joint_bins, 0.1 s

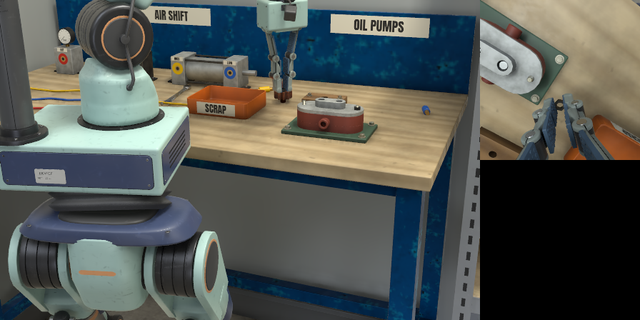R joints 55 26 27 110 -16 47 -52, 414 -248 102, 1 0 -100, -53 85 -1, 12. Torso joints 357. Camera -1048 -367 487, 92 14 -36, 14 -99 -2

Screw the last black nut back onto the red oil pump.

137 131 135 125 123 131 90 0 128
